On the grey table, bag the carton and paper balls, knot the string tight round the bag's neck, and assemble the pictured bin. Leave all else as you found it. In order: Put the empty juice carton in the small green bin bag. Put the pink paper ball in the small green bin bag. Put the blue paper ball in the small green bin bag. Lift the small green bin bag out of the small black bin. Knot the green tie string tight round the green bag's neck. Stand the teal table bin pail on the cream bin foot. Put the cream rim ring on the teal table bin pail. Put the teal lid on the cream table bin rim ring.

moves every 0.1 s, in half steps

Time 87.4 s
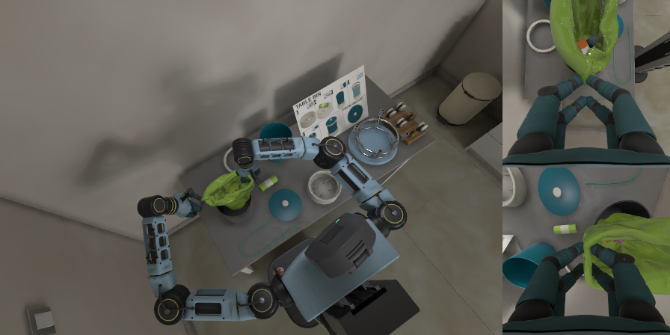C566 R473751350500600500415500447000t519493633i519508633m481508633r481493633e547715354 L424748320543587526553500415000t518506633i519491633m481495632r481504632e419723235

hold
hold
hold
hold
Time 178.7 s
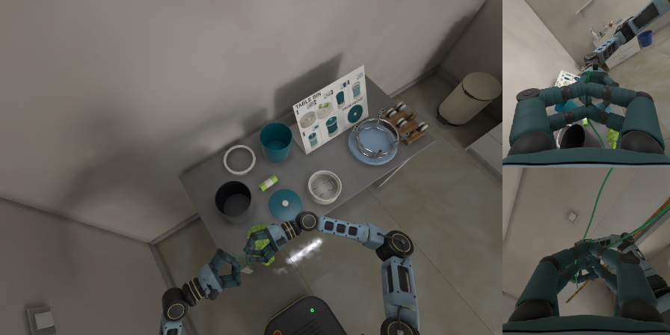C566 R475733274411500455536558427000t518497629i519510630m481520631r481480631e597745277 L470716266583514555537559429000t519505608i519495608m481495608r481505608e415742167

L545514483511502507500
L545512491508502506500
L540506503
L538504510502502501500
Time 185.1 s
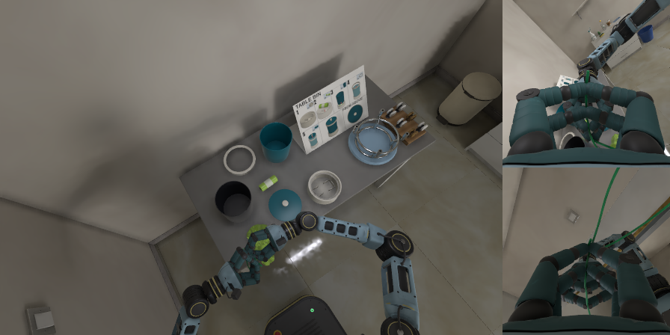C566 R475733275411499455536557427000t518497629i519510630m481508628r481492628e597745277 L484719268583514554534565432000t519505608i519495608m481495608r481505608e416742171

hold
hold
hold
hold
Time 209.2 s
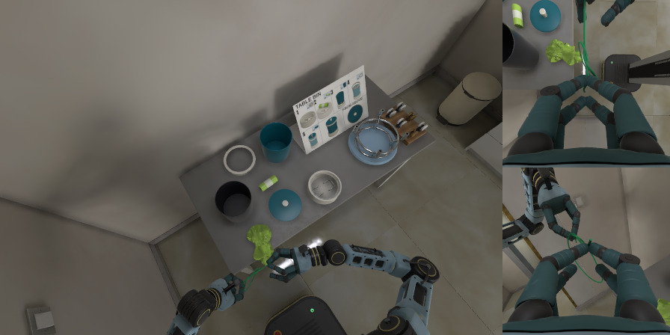C566 R493745263402500479481534592000t518497629i519510630m481522631r481478631e620761257 L464741247536591522552500415000t518505631i519496632m481495631r481504632e414723172

hold
R518532497500502500500 L516534506500506500500
R532566497 L529566512500514500500
R545592497 L538590516500518500500
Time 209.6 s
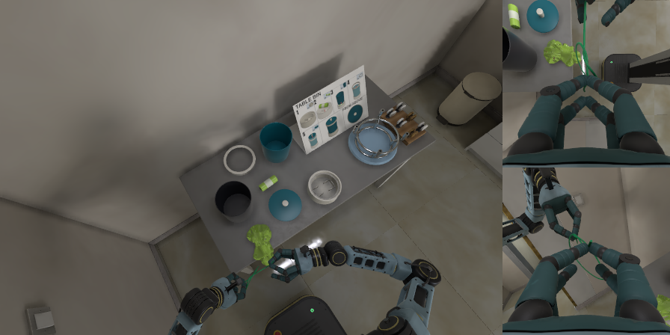C566 R495749263402500480481534592000t518497629i519510630m481522631r481478631e622763253 L466746248537591521549500413000t518505631i519496632m481495631r481504632e415725173

R549596496 L541596517500518500500
R549598496 L541598517502520499500
R547598497500500500500 L541598517502520499500
R547598497e508524429 L541596517502520499500e516536527
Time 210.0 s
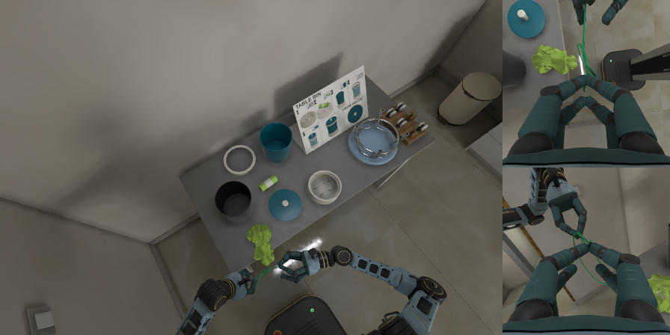C566 R504767263402500480482534592000t518497629i519510630m481522631r481478631e626770239 L473763252539591516539500408000t518505631i519496632m481495631r481504632e417733177

R545596497e506518436 L541594517500518500500
R540592494499502498500e503514447 L536590516500518500500
R534586494499504498500e500514456 L532584516502518499500
R525576493499506496500 L523578514502516499500
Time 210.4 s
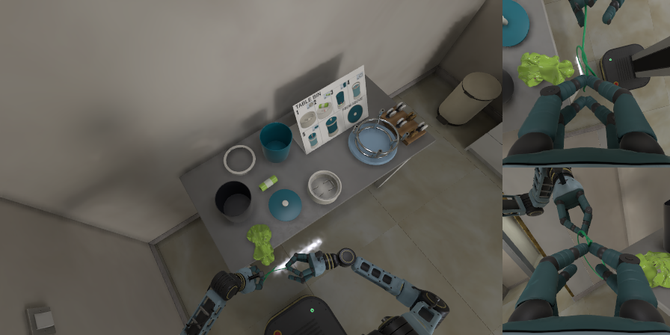C566 R511783263402500482483534592000t518497629i519510630m481522631r481478631e627773228 L479779255541591511528499404000t518505631i519496632m481495631r481504632e420739182

R519570492501506496500 L518572511502516499500
R512566492500506494500 L515568510500516500500
R512566492500508494500 L514564513501516502500
R509562495500508494500 L512562513501516502500
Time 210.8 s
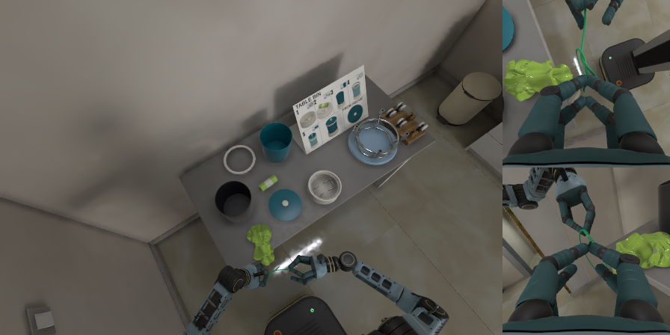C566 R514795262401503486487535593000t518497629i519510630m481522631r481478631e626775223 L482792258542591507518499402000t518505631i519496632m481495631r481504632e423744186

R508556498503508495500 L511554516502514499500
R501544504502506493500 L505546515502510499500
R495534512502502491500 L499534517
R489524518502500491500 L494524521
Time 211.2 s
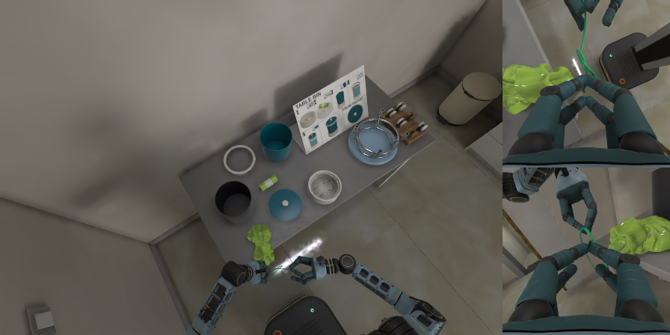C566 R514804263401506489492534594000t518497629i519510630m481522631r481478631e624777221 L483801261542590504511500401000t518505631i519496632m481495631r481504632e427748189

R487516520502500491500 L492516521
R491508513 L494510514
R495502506
hold
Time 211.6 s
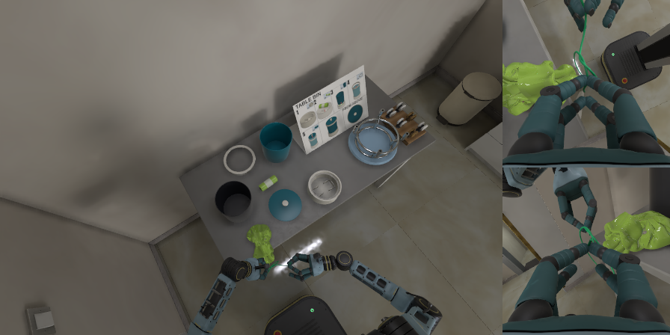C566 R513806266401510489493534594000t518497629i519510630m481522631r481478631e623778224 L482803264542590504511500401000t518505631i519496632m481495631r481504632e429748191

hold
hold
hold
L498498499
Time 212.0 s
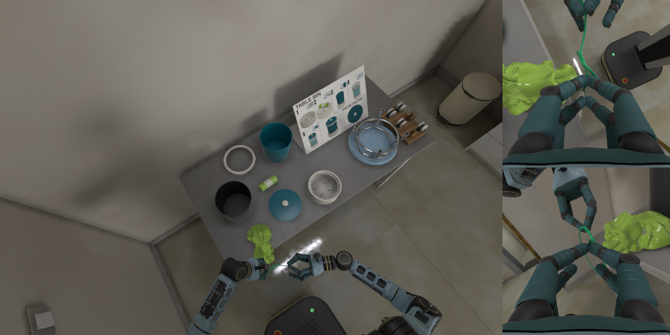C566 R512806266401510489493534594000t518497629i519510630m481522631r481478631e622778224 L482803264542590505511500401000t518505631i519496632m481495631r481504632e429748191

R499500496
L498498499
hold
hold
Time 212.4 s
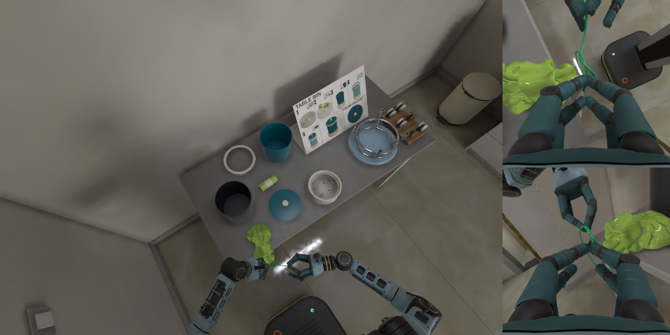C566 R512807265401510489493534594000t518497629i519510630m481522631r481478631e622778224 L482803264542590505511500401000t518505631i519496632m481495631r481504632e428748191

hold
hold
hold
hold
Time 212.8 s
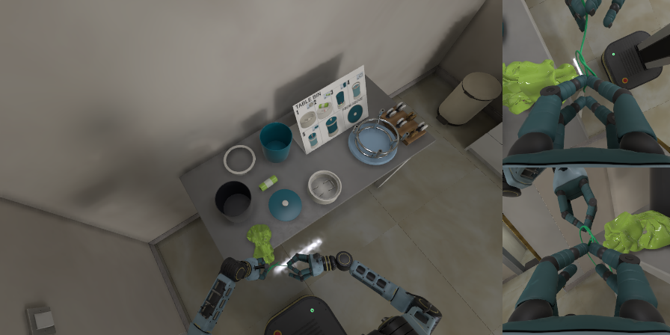C566 R512807265401510489493534594000t518497629i519510630m481522631r481478631e622778224 L482803264542591505511500401000t518505631i519496632m481495631r481504632e428748191

hold
hold
hold
hold
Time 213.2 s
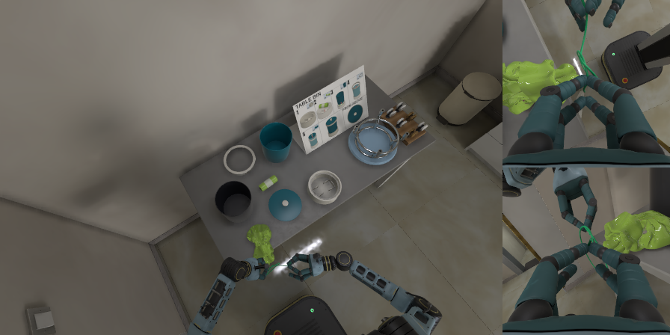C566 R512807265401510489493534594000t518497629i519510630m481522631r481478631e622778224 L482803264542591505511500401000t518505631i519496632m481495631r481504632e428748191

hold
hold
hold
hold
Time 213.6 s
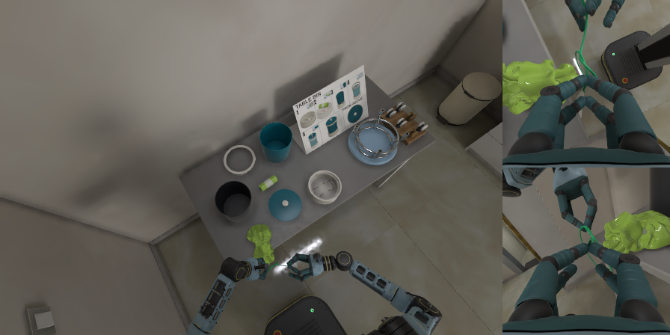C566 R512807265401510489493534594000t518497629i519510630m481522631r481478631e622778224 L482803264542591505511500401000t518505631i519496632m481495631r481504632e428748191

hold
hold
hold
hold
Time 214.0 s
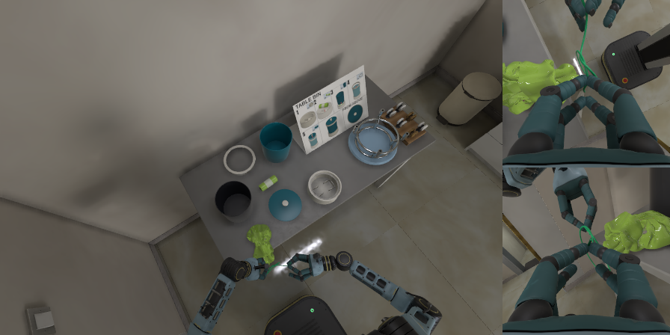C566 R512807265401510489493534594000t518497629i519510630m481522631r481478631e622778224 L482803264542591505511500401000t518505631i519496632m481495631r481504632e428748191

hold
hold
hold
hold
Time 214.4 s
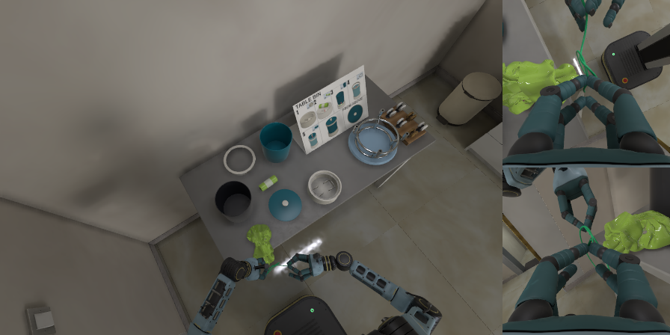C566 R512807265401510489493534594000t518497629i519510630m481522631r481478631e622778224 L482803264542591505511500401000t518505631i519496632m481495631r481504632e428748191

hold
hold
hold
hold
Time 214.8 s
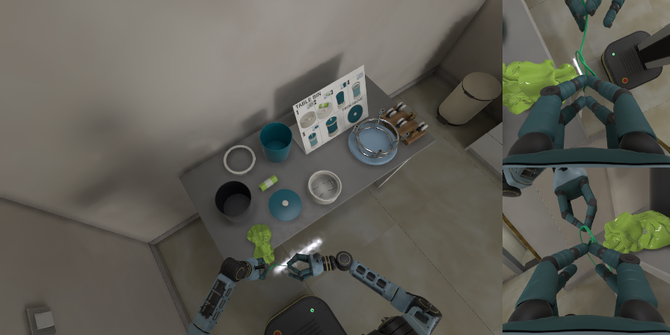C566 R512807265401510489493534594000t518497629i519510630m481522631r481478631e622778224 L482803264542591505511500401000t518505631i519496632m481495631r481504632e428748191

hold
hold
hold
hold
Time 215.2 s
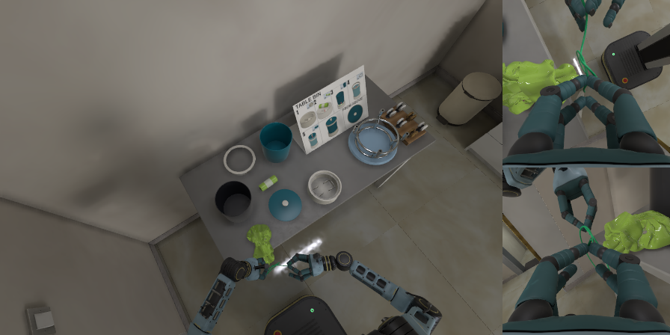C566 R512807265401510489493534594000t518497629i519510630m481522631r481478631e622778224 L482803264542591505511500401000t518505631i519496632m481495631r481504632e428748191

R494498508 L494498508
R487498519 L488498516
R483498526 L486500523
R483498528499500498500 L485500525
